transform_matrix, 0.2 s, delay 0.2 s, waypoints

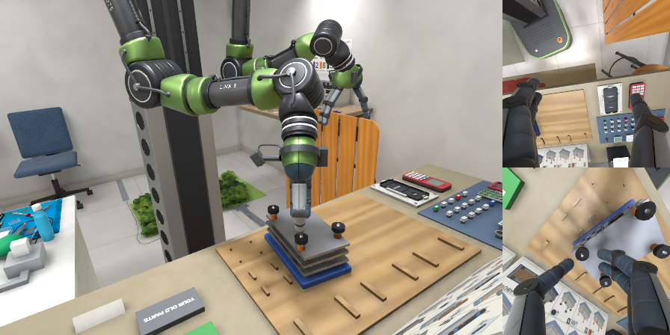R 556 -114 141, 1 0 -100, -62 78 -1, 34, tips 0 -27 145, 12 24 145, -12 25 146. L 372 321 221, 0 0 -100, 44 90 0, 126, tips 0 75 145, 12 -74 147, -12 -74 147. Base. Camera 856 -474 429, -71 60 -37, 66 75 -7
right matrix: -0.782 -0.623 0.009 0.556 -0.623 0.782 -0.003 -0.114 -0.005 -0.008 -1.000 0.141; gripper: 0.034; thumb: 0.000 -0.027 0.145; index: 0.012 0.024 0.145; middle: -0.012 0.025 0.146
left matrix: -0.896 0.444 -0.003 0.372 0.444 0.896 0.003 0.321 0.004 0.002 -1.000 0.221; gripper: 0.126; thumb: 0.000 0.075 0.145; index: 0.012 -0.074 0.147; middle: -0.012 -0.074 0.147
base: 0.000 0.000 0.000

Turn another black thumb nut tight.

right matrix: -0.765 -0.644 -0.004 0.502 -0.644 0.765 -0.005 -0.105 0.006 -0.001 -1.000 0.188; gripper: 0.050; thumb: 0.000 -0.034 0.146; index: 0.012 0.033 0.147; middle: -0.012 0.033 0.146
left matrix: -0.900 0.435 0.002 0.371 0.435 0.900 0.003 0.321 -0.001 0.003 -1.000 0.221
